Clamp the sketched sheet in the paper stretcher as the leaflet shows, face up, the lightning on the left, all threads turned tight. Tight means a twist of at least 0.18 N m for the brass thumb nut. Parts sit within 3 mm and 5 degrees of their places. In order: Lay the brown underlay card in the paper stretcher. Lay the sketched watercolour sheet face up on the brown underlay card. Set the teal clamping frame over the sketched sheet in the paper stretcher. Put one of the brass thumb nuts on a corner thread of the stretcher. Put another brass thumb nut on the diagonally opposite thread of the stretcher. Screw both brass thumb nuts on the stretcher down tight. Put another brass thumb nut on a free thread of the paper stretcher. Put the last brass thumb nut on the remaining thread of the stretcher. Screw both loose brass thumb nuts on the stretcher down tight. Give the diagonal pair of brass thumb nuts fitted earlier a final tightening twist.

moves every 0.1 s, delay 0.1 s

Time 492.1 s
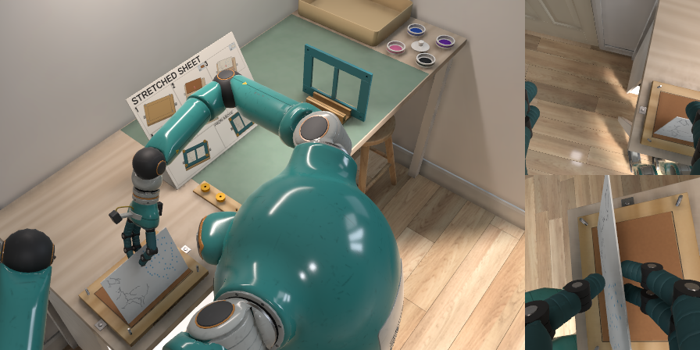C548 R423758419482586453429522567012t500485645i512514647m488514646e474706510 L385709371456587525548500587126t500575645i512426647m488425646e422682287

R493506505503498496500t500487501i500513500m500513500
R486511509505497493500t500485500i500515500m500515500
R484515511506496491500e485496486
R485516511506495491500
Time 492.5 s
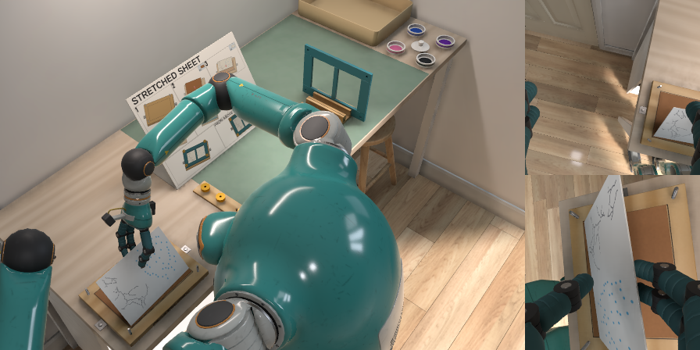C548 R420762422490590457428524565037t500472646i512526647m488526647e472706507 L385709371456587525548500588126t500575645i512426647m488425646e422682287

R486517510506496491500
R487519508507496491500
R488521507507496490500
R490521506507496491500
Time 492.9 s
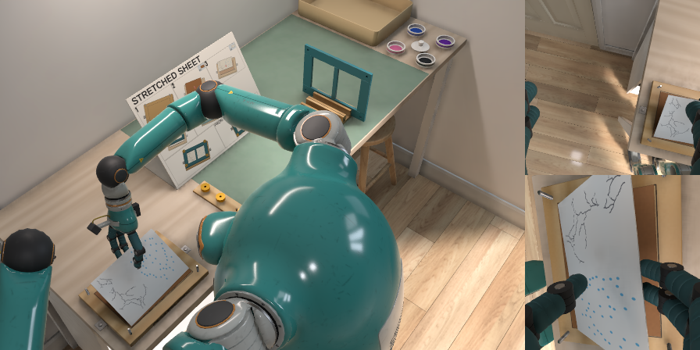C548 R414770426506594466427528563044t500469646i512530647m488530647e465706500 L385709371456587524548500588126t500575645i512426647m488425646e422682287

R492521505506496492500
R493520503506496492500
R495519502505496493500
R495515502504497495500
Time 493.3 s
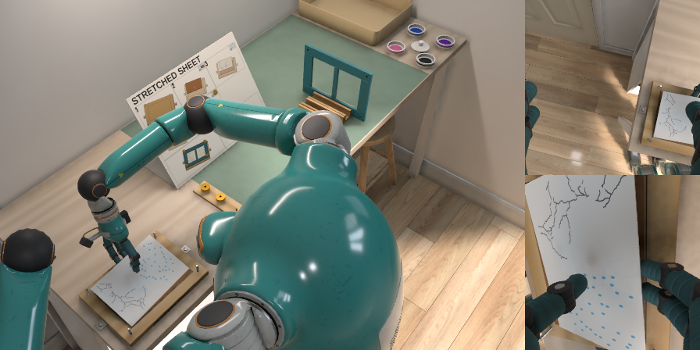C548 R411779428520595475427532561044t500469646i512530647m488530647e458709489 L385709371456587524548500588126t500575645i512426647m488425646e422682287

R495509504503499497500
R494504505502499498500
R493502506
R493501506
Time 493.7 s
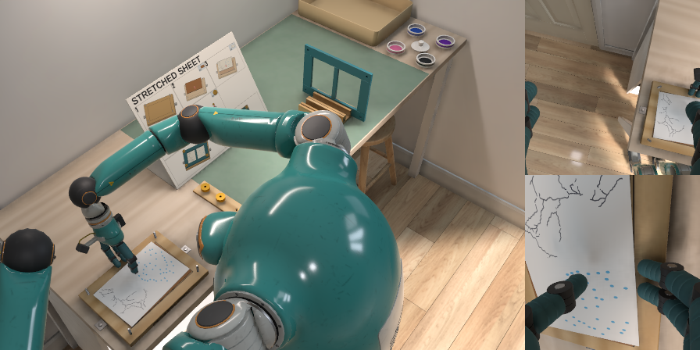C548 R409782430525594479427533560044t500469646i512530647m488530647e455710483 L385709371456587525548500587126t500575645i512426647m488425646e422682287

R495500504
hold
hold
hold
hold
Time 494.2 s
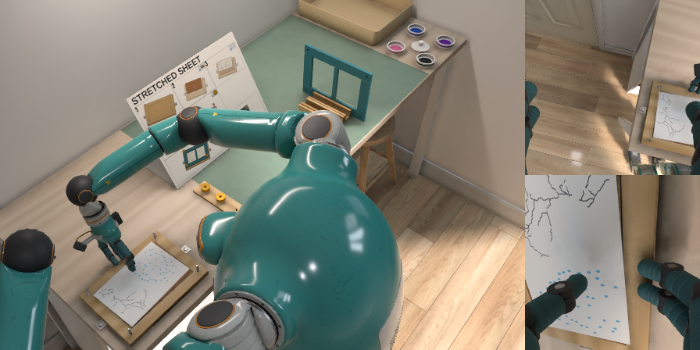C548 R407783432525594479427533560044t500469646i512530647m488530647e455710481 L385709371456587525548500587126t500575645i512426647m488425646e422682287

hold
R500501500
hold
R501502499
R502502498
R504502497
R505502496
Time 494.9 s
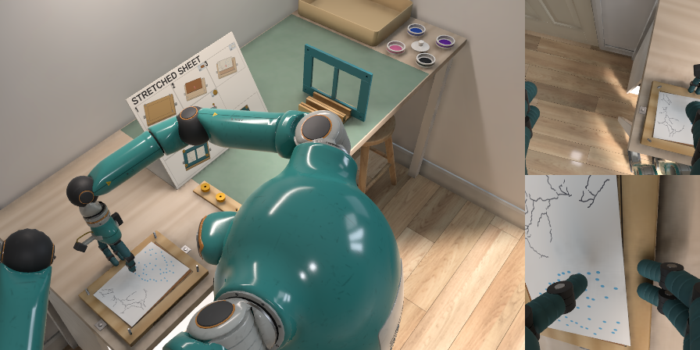C548 R407783431525594479427533560044t500469646i512530647m488530647e455711482 L385709371456587525548500587126t500575645i512426647m488425646e422682287

R505501496
R505501496
R505501497
R505501497
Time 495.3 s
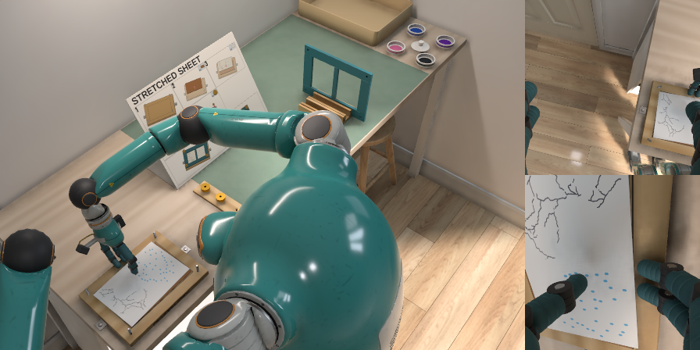C548 R409783430525595479427533560044t500469646i512530647m488530646e455711482 L385709371456587525548500587126t500575645i512426647m488425646e422682287

R504501497
Ri500501500
hold
hold
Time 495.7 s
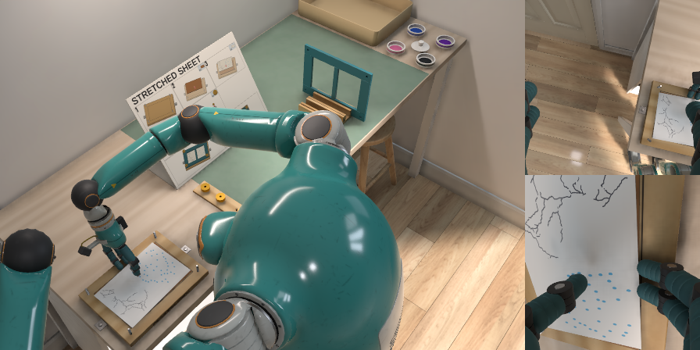C548 R411783429525595479427533560044t500469646i512530646m488530646e456711483 L385709371456587525548500587126t500575645i512426647m488425646e422682287

R498493501
R498486502500500500500
R499482501501500502500
R503484497503500504500t500496500i500504500m500504500
R507488493504499505500t500487500i500513500m500513500
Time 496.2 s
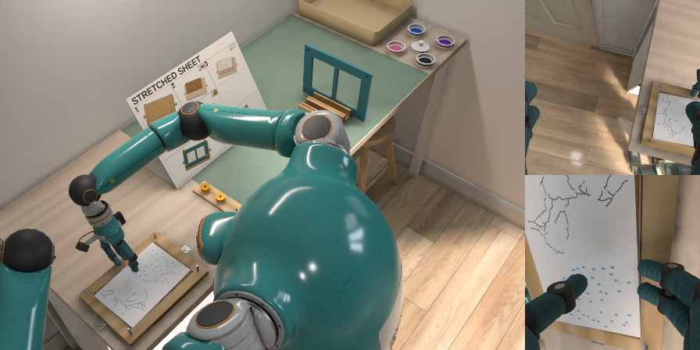C548 R410778429524595480427531560044t500469646i512530647m488530647e455708484 L385709371456587525548500587126t500575645i512426647m488425646e422682287

R509492491506499506500t500480500i500520500m500521500
R512499488508499508500t500475500i500525500m500526500
R515504485509498510500t500473500i500524500m500525500
R517507483509498511500t500477500i500522500m500525499
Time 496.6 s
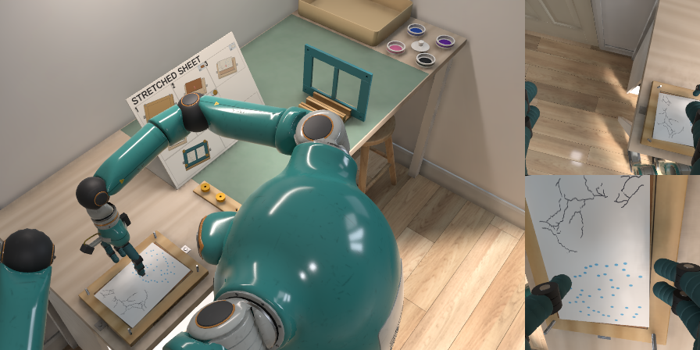C548 R414775425515598489423519562081t500450646i512548647m488549647e456703486 L385709371456587525548500587126t500575645i512426647m488425646e422682287

R516508484509499511500t500486500
R511506490505499507500t500494500i500511499
Rt500495499
R500500500500500500500t500497499
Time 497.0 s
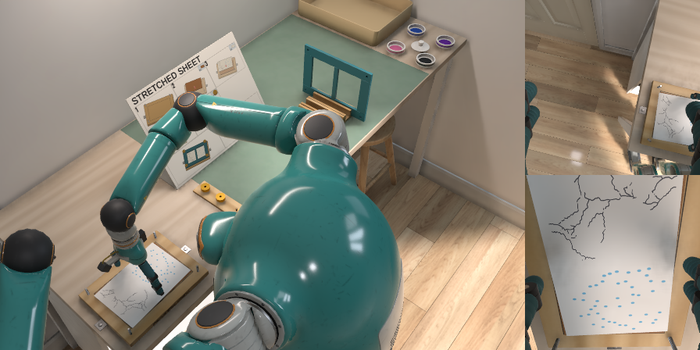C548 R420778419500600500421500561126t500428646i512571647m488573646e454701484 L385709371456587525548500587126t500575645i512426647m488425646e422682287

hold
R500500500
Rt500495498i500504498m500505498
Rt500486492i500514493m500514493
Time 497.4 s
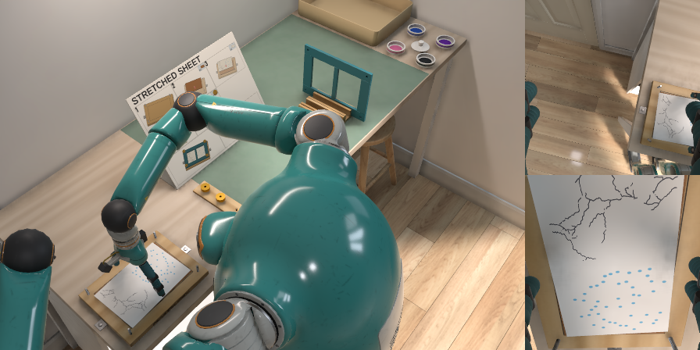C548 R420778420500600500421500561126t500425645i512574646m488574646e454701484 L385709371456587525548500587126t500575645i512426647m488425646e422682287

Rt500478485i500523487m500523487
Rt500478483i500524485m500523485
Rt500485487i500516488m500516488
hold
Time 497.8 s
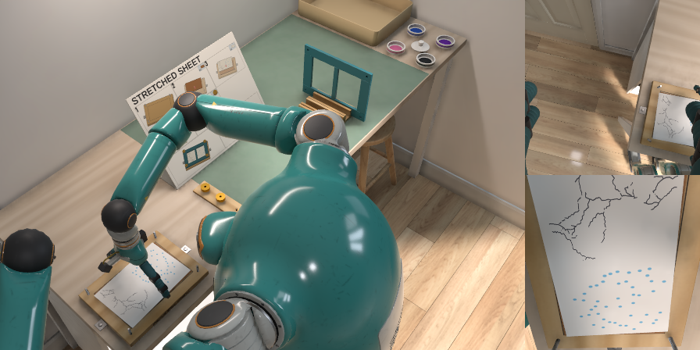C548 R420778420500600500421500561126t500403630i512598633m488597633e454701484 L385709371456587525548500587126t500575645i512426647m488425646e422682287

hold
hold
R500504500t500504504i500496503m500495503
R500508500t500512510i500487508m500487508
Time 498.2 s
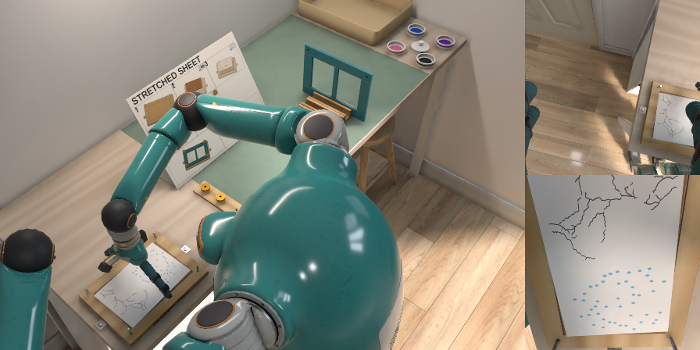C548 R420778420500600500421500561126t500398626i512602629m488601629e454701484 L385709371456587525548500587126t500575645i512426647m488425646e422682287

R500509499500499500500t500512510i500487508m500487508
R500508499t500512510i500489507m500488508
R500509500t500505504i500495503m500496503
R500510500
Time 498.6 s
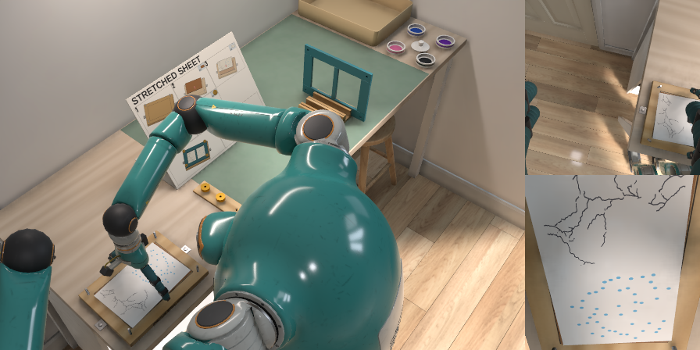C548 R420782419500600500420500560126t500411637i512589637m488587638e454703483 L385709371456587525548500587126t500575645i512426647m488425646e422682287

R500509500t500506503i500494503m500495502
R500508500t500502501i500497502m500497502
R500505500t500504502m500497502
Rt500508504i500495502m500494503
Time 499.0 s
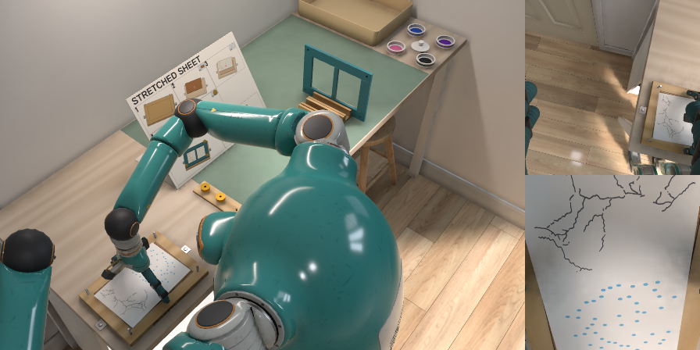C548 R420785419500600500420500560126t500415639i512584640m488584640e454705483 L385709371456587525548500587126t500575645i512426647m488425646e422682287

Rt500512506i500492504m500491504
R500500500t500497499i500501500m500502499
Rm500505498
R500502500
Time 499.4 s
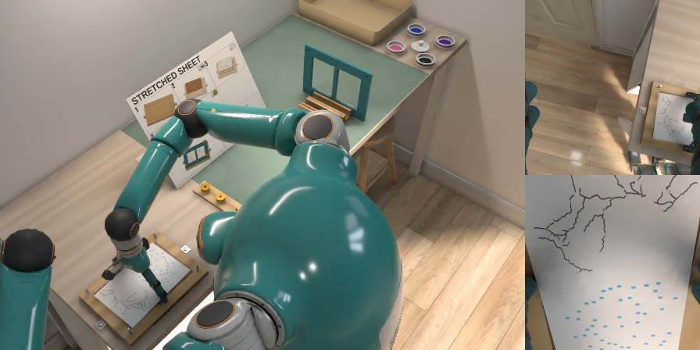C548 R420785419500600500420500560126t500420642i512581642m488580642e454706483 L385709371456587525548500587126t500575645i512426647m488425646e422682287

R500504500
R500505500t500499499
R500505500
R500505501
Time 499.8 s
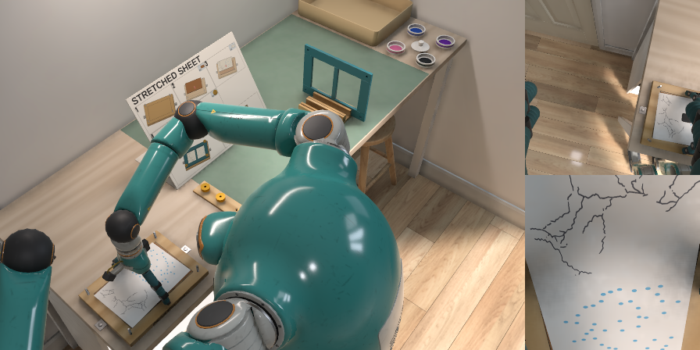C548 R420787419500600500420500560126t500414639i512584641m488584641e454707483 L385709371456587525548500587126t500575645i512426647m488425646e422682287

R500500500
hold
hold
hold
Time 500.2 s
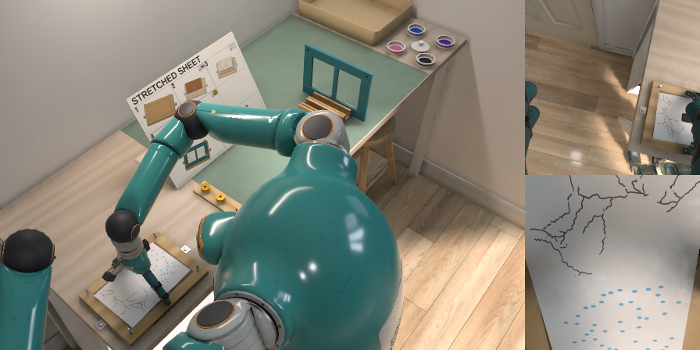C548 R420787419500600500420500560126t500414639i512585640m488585640e454707482 L385709371456587525548500587126t500575645i512426647m488425646e422682287

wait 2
Rt500503502i500497502m500497502
Rt500510507i500494504m500494504
Rt500510506
R500501501t500507504i500493504m500493504
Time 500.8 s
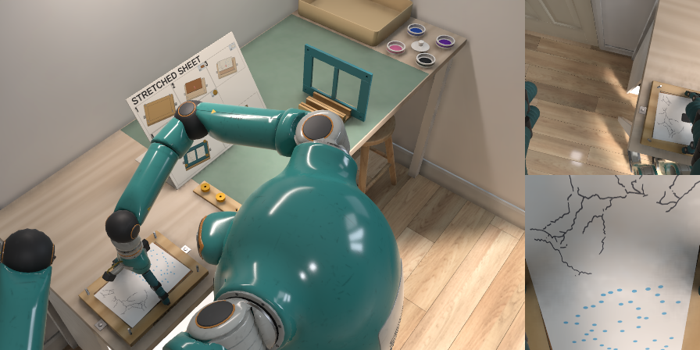C548 R420787419500600500420500560126t500416641i512583642m488583642e454707482 L385709371456587525548500587126t500575645i512426647m488425646e422682287

Rt500507504i500492504m500492504
R500502501501500500500t500505502i500495502m500495502
Rt500510504i500492503m500492503
R500502500t500515505i500489504m500489504
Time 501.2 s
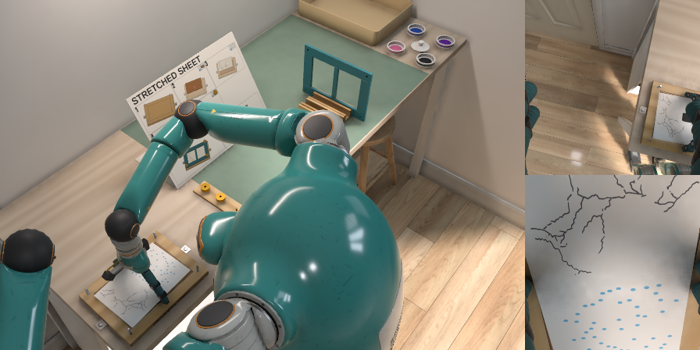C548 R420786419500600500420500560126t500418643i512579644m488579644e454706483 L385709371456587525548500587126t500575645i512426647m488425646e422682287

hold
R500502501
Rt500510504
Rt500507503i500495502m500495502
hold
Rt500505503i500497502m500497502
R501503501500502500500t500504502
